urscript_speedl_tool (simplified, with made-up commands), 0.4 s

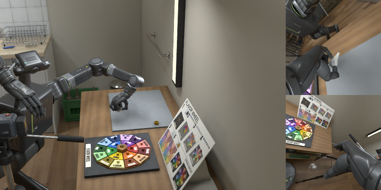R -460 603 1131, -1 100 1, 96 1 -27, 96, tips 15 -12 123, 21 106 124, 4 106 125, -13 107 122, -28 104 102. L -153 922 1714, 0 100 1, 98 0 20, 16, tips 17 -25 107, 17 -68 108, 6 -45 63, -10 -42 56, -22 -41 51. Base. Camera 997, -1 43 90, 100 1 0

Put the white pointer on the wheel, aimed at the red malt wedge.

right: speedl(in_tool([0.000, 0.000, 0.000, 0.00, 0.00, 0.00]), a=5)
right: rq_move(0)
right: set_thumb([0.000, 0.000, 0.000])
right: set_index([0.000, 0.000, 0.000])
right: set_middle([0.000, 0.000, 0.000])
right: set_ring([0.000, 0.000, 0.000])
right: set_little([0.000, 0.000, 0.000])
left: speedl(in_tool([-0.094, -0.017, 0.000, 0.00, -0.01, -1.21]), a=5)
left: rq_move(252)
left: set_thumb([0.000, 0.000, 0.000])
left: set_index([0.000, 0.000, 0.000])
left: set_middle([0.000, 0.000, 0.000])
left: set_ring([0.000, -0.003, -0.003])
left: set_little([-0.001, -0.003, -0.003])
set_base([0.000, 0.000, 0.000])
